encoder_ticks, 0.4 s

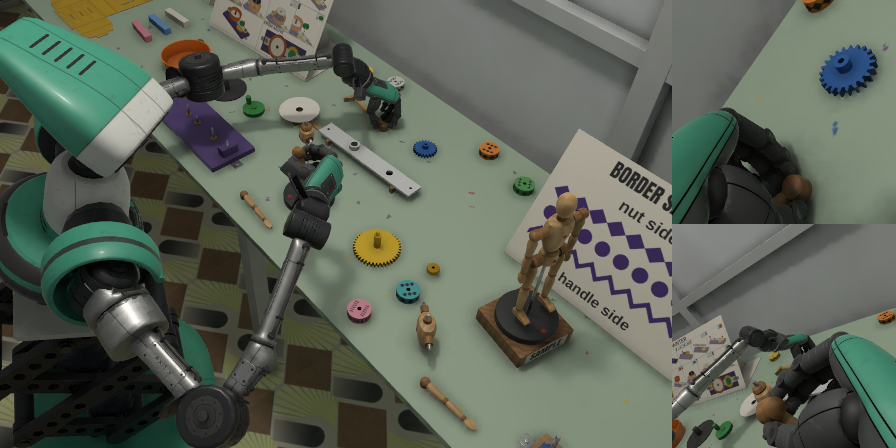R joints 72 65 -35 123 115 -39 49, 494 -59 259, -23 92 -32, 95 28 12, 12, tips 14 31 125, 21 61 126, 5 56 126, -13 52 121, -27 54 109. L joints 102 30 -76 47 72 -57 10, 794 258 17, 1 1 -100, -99 12 0, 16, tips 15 -28 125, 21 -63 126, 4 -55 126, -12 -51 121, -28 -54 109. Torso joints 105. Base. Camera 255 -995 1126, 21 64 -74, 95 -31 0
2866,2791,1648,3443,3358,1604,2601,12,14,31,125,21,61,126,5,56,126,-13,52,121,-27,54,109,3207,2392,1189,2580,2863,1400,2163,16,15,-28,125,21,-63,126,4,-55,126,-12,-51,121,-28,-54,109,105,0,0,2048

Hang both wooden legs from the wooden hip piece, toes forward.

2799,2732,1531,3443,3179,1901,2672,0,14,52,118,20,47,121,5,52,124,-12,48,120,-27,55,109,3215,2391,1192,2579,2863,1390,2160,0,16,-43,121,20,-54,123,4,-53,124,-12,-54,121,-28,-56,109,105,0,0,2048
